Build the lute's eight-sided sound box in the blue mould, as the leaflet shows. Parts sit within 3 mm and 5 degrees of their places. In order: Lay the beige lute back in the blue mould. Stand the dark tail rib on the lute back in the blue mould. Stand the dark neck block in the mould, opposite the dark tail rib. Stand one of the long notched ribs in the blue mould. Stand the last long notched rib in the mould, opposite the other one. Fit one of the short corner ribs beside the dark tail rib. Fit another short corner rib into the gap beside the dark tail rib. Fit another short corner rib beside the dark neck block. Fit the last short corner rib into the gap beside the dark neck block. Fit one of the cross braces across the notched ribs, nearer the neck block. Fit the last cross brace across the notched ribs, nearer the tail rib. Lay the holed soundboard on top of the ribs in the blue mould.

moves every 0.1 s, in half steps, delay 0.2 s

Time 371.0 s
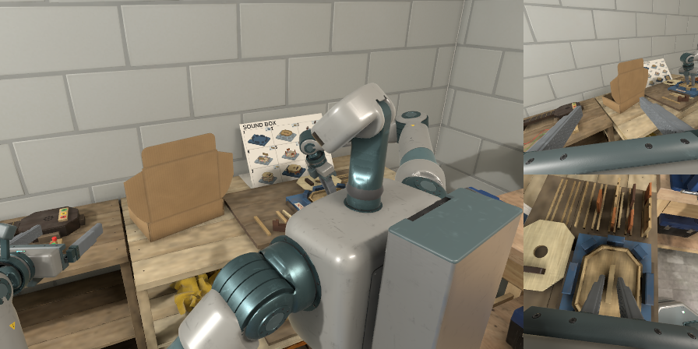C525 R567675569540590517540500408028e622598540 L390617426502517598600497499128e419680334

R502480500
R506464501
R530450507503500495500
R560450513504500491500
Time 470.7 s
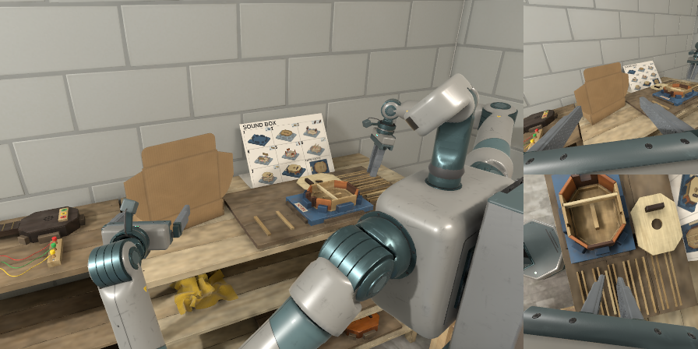C525 R609660588484599499493500600027e694593547 L436617446501517598600497499128e465680354

R562516515504462481500
R547544509505470483500
R532568506504480489500
R515576501
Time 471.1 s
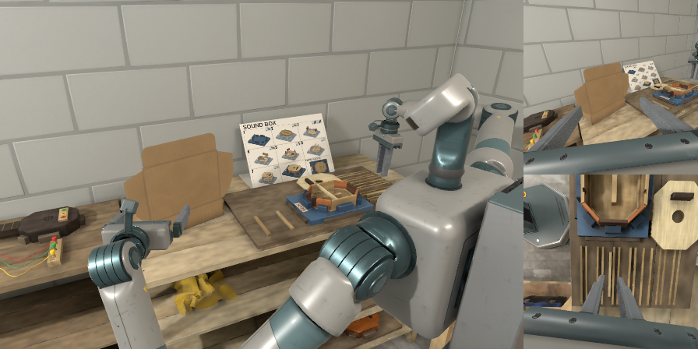C525 R620662591496600499469500595027e695594547 L436617446501517598600497499128e465680354

R506562501502496498500
R502536500
R502514498
hold
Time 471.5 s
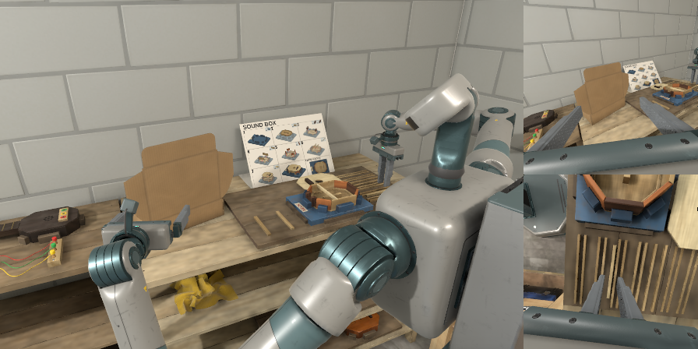C525 R622674591500600500463500593027e695597548 L436617446501517598600497499128e465680354

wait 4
R500498498
R499498496
hold
hold
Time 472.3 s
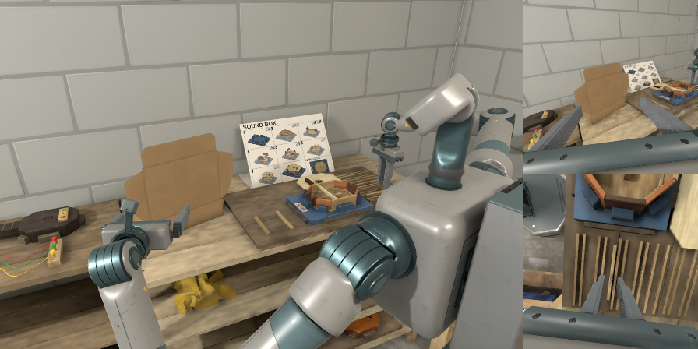C525 R622675591500600500463500593027e695598548 L436617446501517598600497499128e465680354

hold
R500510500500498500500
R500524502500496500500
R500534502
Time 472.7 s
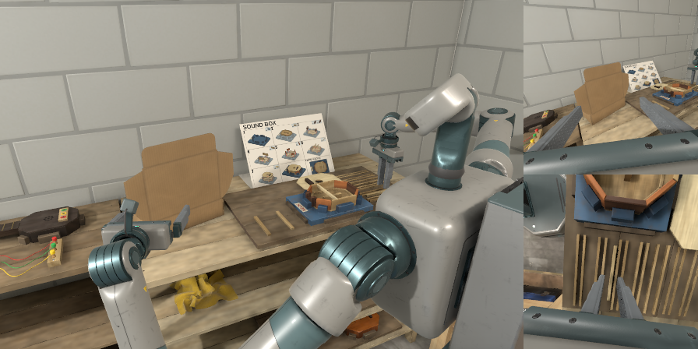C525 R622675591500600500463500593027e695598548 L436617446501517598600497499128e465680354

R500532500
R500522498500498502500
hold
hold
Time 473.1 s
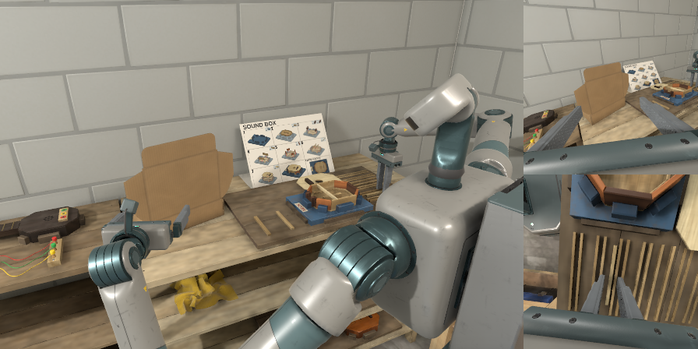C525 R622681591500600500461500592027e694599548 L436617446501517598600497499128e465680354

hold
R500498500500500500472
hold
hold
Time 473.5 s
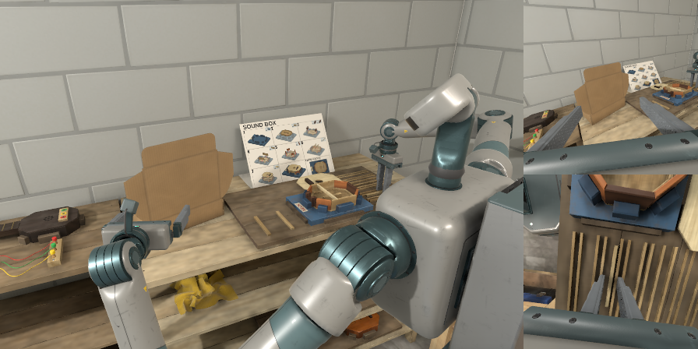C525 R622682591500600500460500592027e694600548 L436617446501517598600497499128e465680354

R502498498
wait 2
R502496498
R500480498
R500460498
R500432498
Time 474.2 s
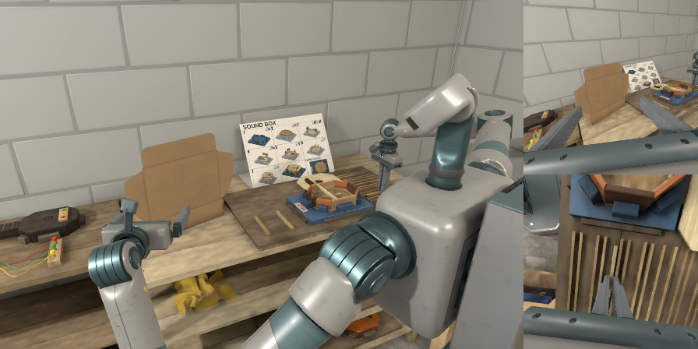C525 R622682591500600500460500592007e694600548 L436617446501517598600497499128e465680354

R499412496500504500500
R486410490502514500500
R471424485502528500500
R457452480502538500500
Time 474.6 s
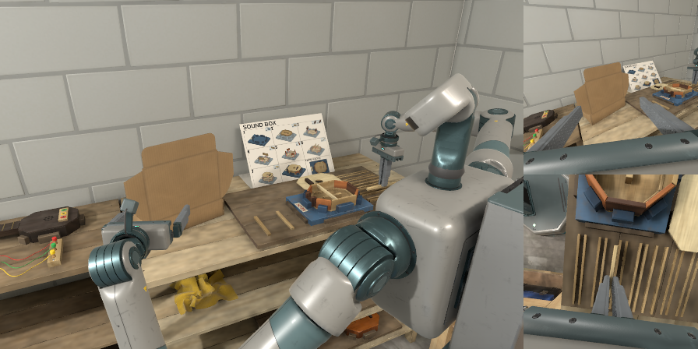C525 R622672591499600500461500592007e695598547 L436617446501517598600497499128e465680354

R453476478504544499500
R453492476504546499500e470474514
R452498474504546499500
R452498474504544501500
